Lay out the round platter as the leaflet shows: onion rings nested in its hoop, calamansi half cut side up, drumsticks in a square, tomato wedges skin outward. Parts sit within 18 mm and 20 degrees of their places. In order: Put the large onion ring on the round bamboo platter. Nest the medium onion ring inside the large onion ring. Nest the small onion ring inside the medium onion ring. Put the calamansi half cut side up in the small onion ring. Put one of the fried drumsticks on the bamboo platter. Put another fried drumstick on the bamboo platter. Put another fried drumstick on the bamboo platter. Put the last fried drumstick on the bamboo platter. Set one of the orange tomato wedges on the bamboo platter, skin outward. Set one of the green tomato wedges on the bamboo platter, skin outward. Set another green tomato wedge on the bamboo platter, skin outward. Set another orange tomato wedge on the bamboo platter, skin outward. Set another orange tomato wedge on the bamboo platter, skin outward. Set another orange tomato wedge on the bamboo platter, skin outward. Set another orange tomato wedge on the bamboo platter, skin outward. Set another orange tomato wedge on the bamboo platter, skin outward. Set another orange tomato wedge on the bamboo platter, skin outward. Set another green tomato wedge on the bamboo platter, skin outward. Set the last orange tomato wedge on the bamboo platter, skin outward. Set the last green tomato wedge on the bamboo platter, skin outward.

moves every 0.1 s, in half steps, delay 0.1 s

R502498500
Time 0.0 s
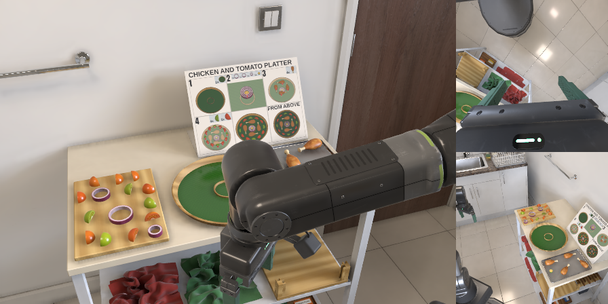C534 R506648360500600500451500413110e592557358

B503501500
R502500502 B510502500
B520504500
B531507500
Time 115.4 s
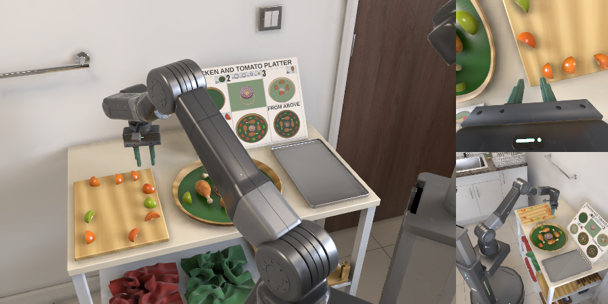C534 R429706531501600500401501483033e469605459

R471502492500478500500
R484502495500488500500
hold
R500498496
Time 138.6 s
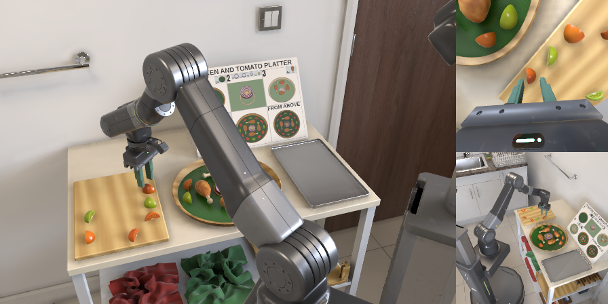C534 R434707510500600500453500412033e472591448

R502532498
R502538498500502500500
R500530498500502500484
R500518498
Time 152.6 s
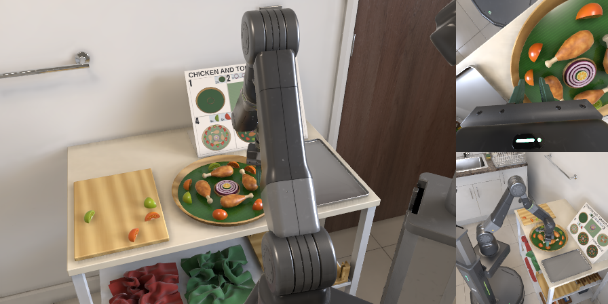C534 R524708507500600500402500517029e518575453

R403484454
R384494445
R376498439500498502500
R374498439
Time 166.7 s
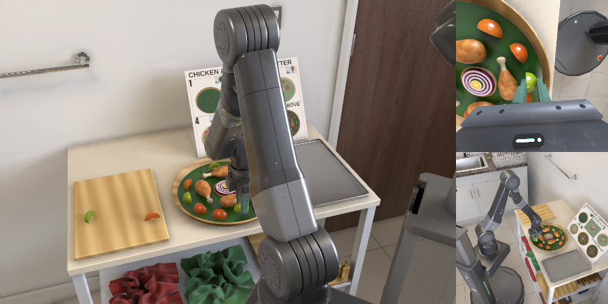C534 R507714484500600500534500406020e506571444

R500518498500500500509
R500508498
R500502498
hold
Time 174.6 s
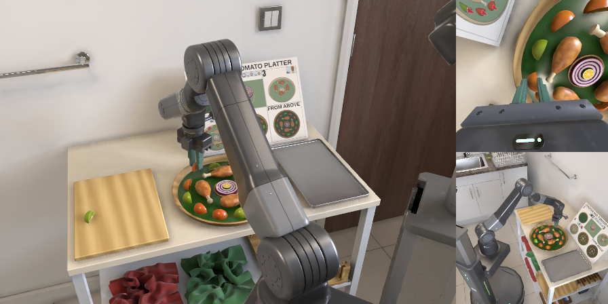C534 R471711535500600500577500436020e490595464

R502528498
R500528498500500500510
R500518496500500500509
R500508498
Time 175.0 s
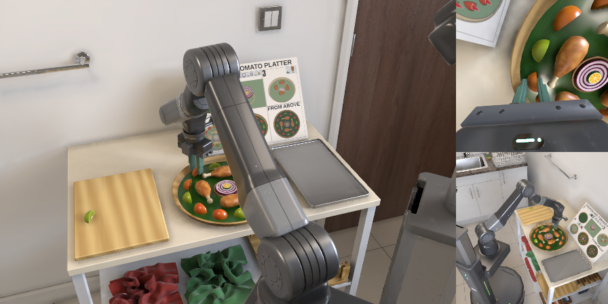C534 R471717535500600500577500436020e489598466

hold
hold
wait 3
R502476496
R500454496
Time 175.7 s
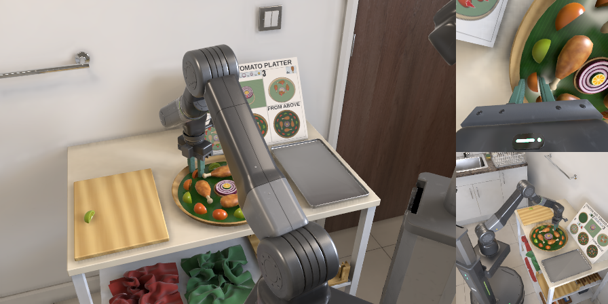C534 R471718535500600500577500436029e488599467

R491448491500498500500
R479456483500494500504
R458464468500490500500
R437472454500486500500
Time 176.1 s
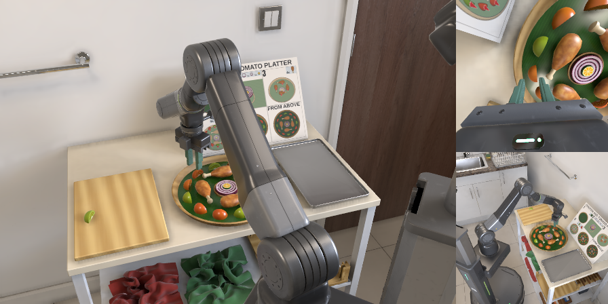C534 R469709533500600500578500437029e489593463

R412484437500482500500
R395492426500478500500
R389498419500476500500
R389500419500476500500
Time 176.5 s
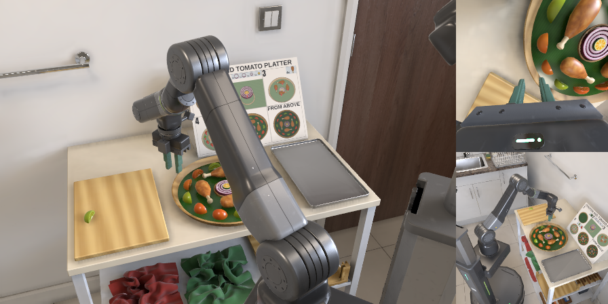C534 R451705521500600500585500448029e481590454

R387498419500476500500
R387498419500474502500
R387498419500474502500
R391500420500476500500
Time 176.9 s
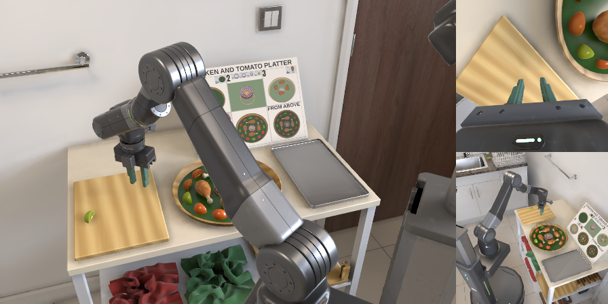C534 R427705503500600500593500464033e469590443

R399502426500478500500
R410502435500480502500
R429504448498484502500
R446506461498488500500
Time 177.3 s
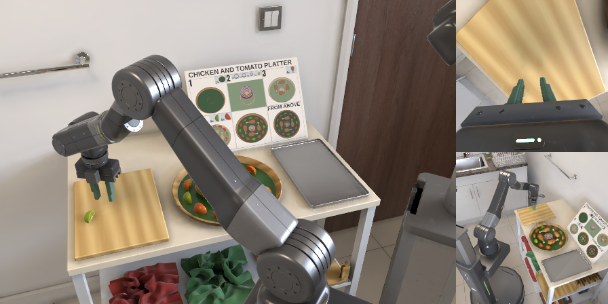C534 R406706488500600501598500480033e459593434

R462504474500492500500
R477504481
R489500489500498502500
R496500496
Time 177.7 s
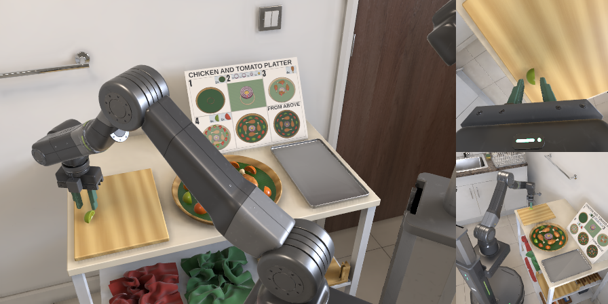C534 R396707481501600500599499487033e454596431

hold
hold
R502498498
hold
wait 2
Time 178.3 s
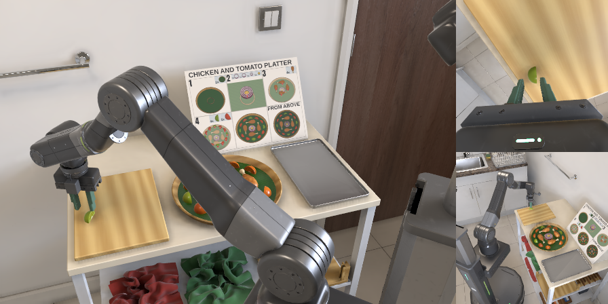C534 R396707480500600500599500487033e454596430

R502498500
R504498502
hold
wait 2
R502518500500502500500
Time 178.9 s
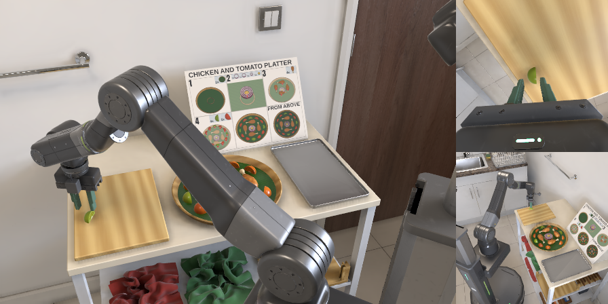C534 R396707481500600500599500487033e454596430

R502534502500504500500
R502538502
R502530500500500500484
R502518498500500500500
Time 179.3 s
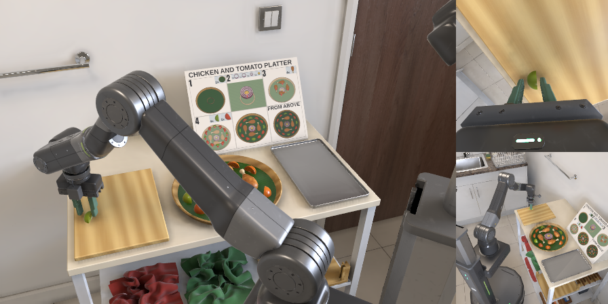C534 R396714481500600500599500486033e452599432

R502508498
hold
R502500500
hold
R500500500500500500496
hold
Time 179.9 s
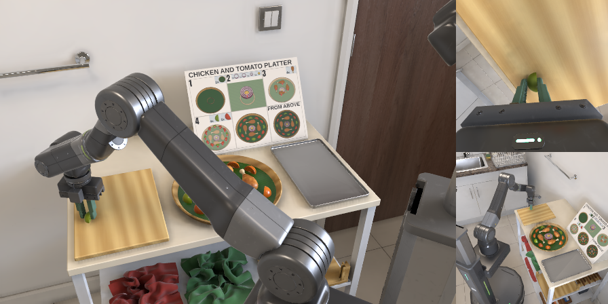C534 R396716481500600500599500486020e451600432

hold
R502478498
R504458500
R512452503500506500500
R526462506500516500500
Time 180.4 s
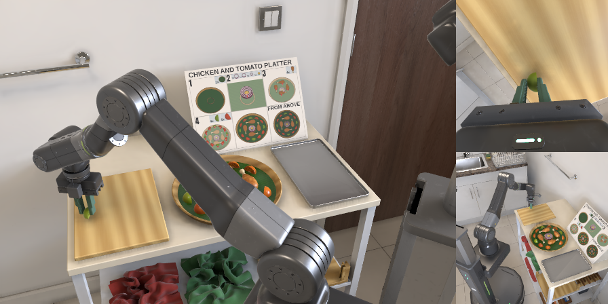C534 R396710481500600500599500485020e453598431

R551472515500530500500
R574478524500542500500
R602486532500558500500
R623494539500570500500
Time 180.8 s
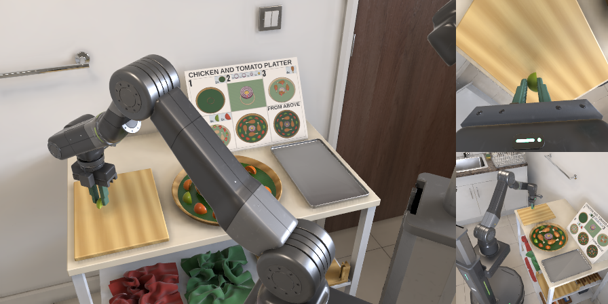C534 R409705485500600500592500461020e459591432

R633498542500576500500
R633498540500576500500
R633498540500576498500
R633498540500576498500
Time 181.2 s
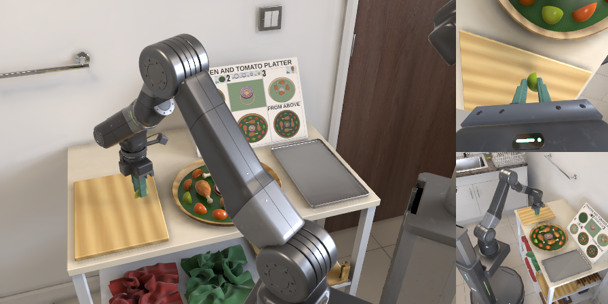C534 R436705495499600500557500418020e473583438

R633498542500576498500
R633498542502576500500
R633498540502576498500
R631498540500576498500
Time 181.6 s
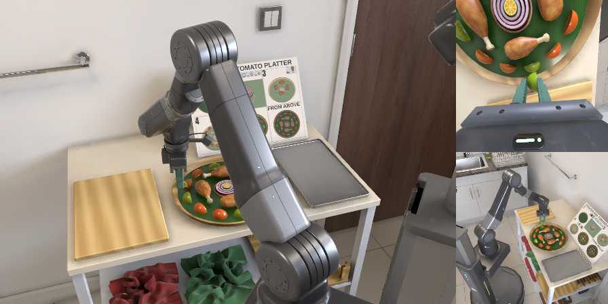C534 R465705505499600500503500400020e487579444

R631498540500576500500
R633500542500576500500
R633498540500576498500
R631500538500576498500
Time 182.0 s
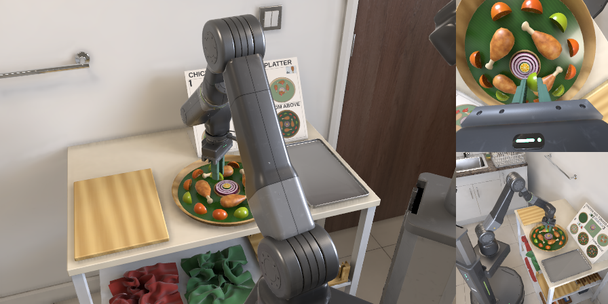C534 R493705514499600500449499414020e500578451

R618504535502570498500
R606510532502562498500
R584518527500548500500
R565524520500538500500
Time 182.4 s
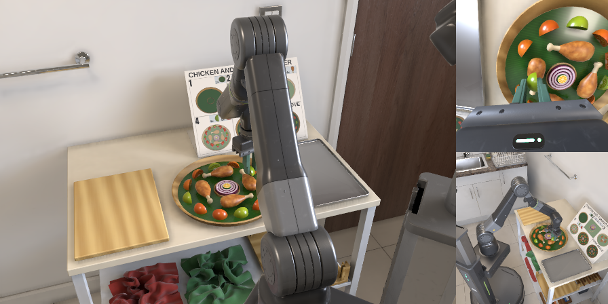C534 R517707522500600500414500449020e513580458

R545522513500526498500
R528514506502516498500
R514508503502508500500
hold
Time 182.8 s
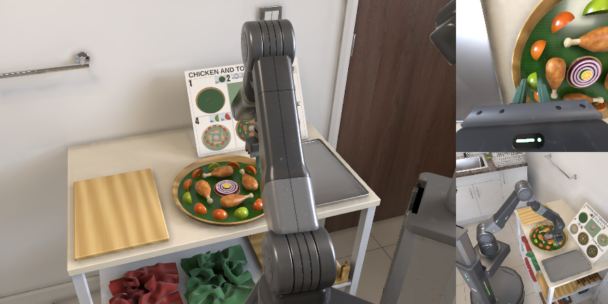C534 R525711525500600500406500465020e518583463

R502500500500502500500
hold
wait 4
R498498496
hold
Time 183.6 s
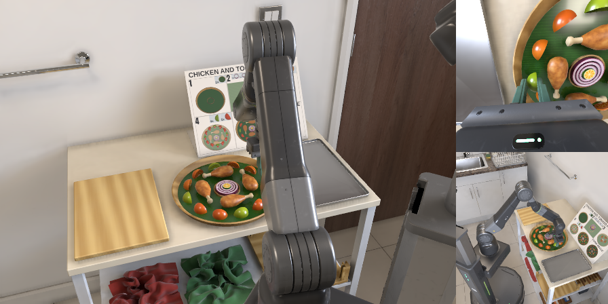C534 R526711525500600500406500466020e518584464

hold
hold
R500510498
R500522498
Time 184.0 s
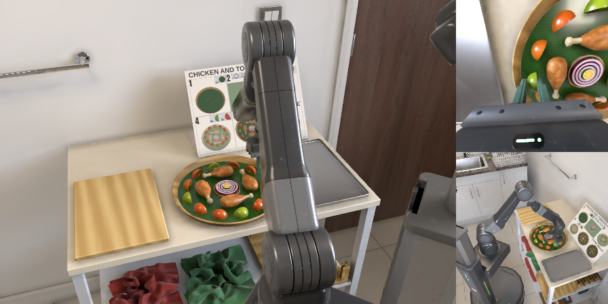C534 R526711525500600500406500466020e518584463

R500530498
R502528498500500500510
R502518498500500500509
hold
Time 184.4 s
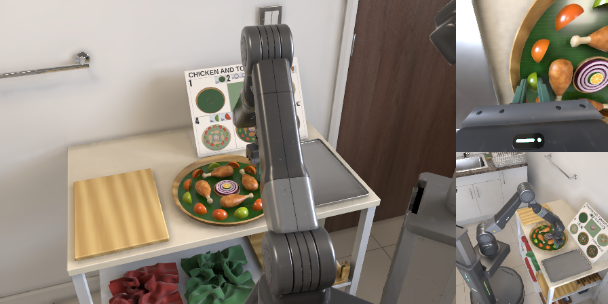C534 R526718525500600500406500466020e518587467

R500500498
hold
hold
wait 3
R500476498
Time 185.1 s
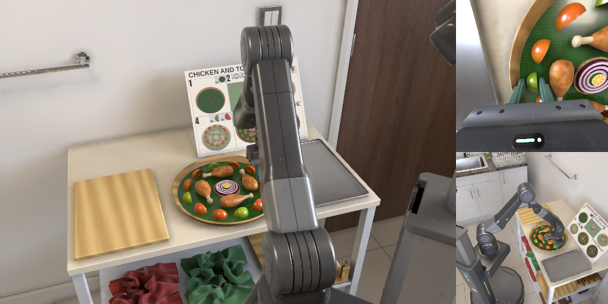C534 R526718525500600500406500466029e518587467

R500454496
R496436492
R491428489500500500540
R483416479500500500540
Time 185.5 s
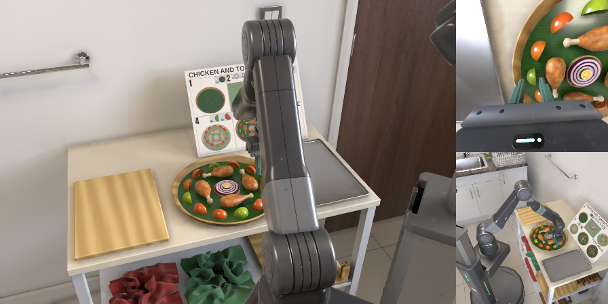C534 R525708525500600500406500466029e518583463

R474408470500500500540
R466404460500500500540
R461406454500500500540
R461418452500500500540
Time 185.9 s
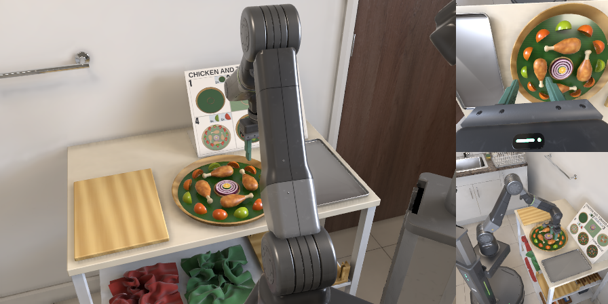C534 R519689518500600501406500466067e517572449

R463432456498500500540
R472450468
R481466477
R489480485
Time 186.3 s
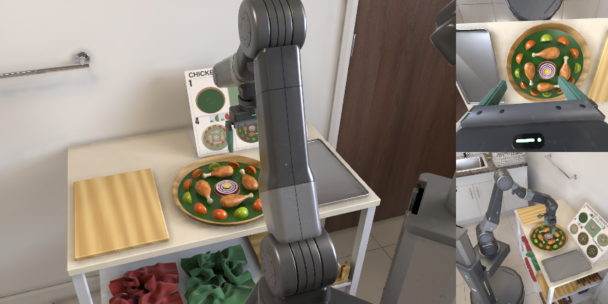C534 R513676510500600500406500466109e517564435

R493490490
R498496496
hold
hold
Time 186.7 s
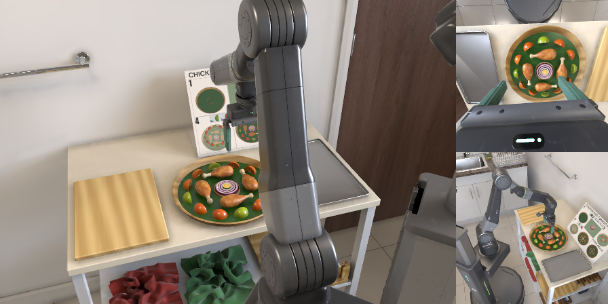C534 R511674509500600500406500466109e517563432

hold
hold
hold
hold
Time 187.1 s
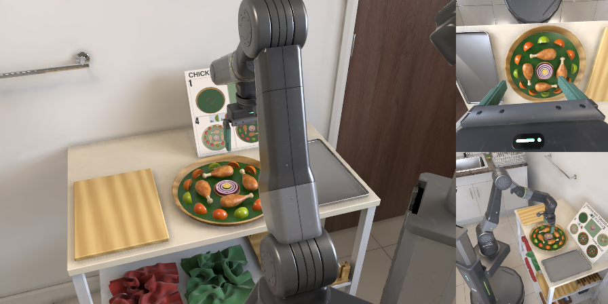C534 R511674509500600500406500466109e517563432

hold
hold
hold
hold
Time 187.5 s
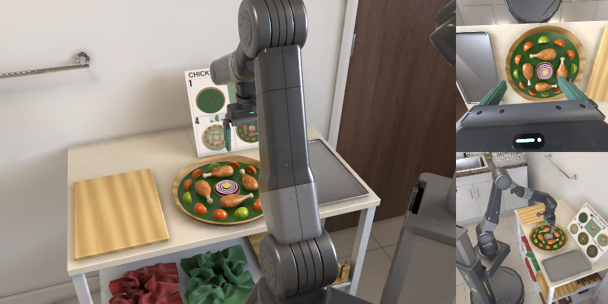C534 R511674509500600500406500466109e517563432

done
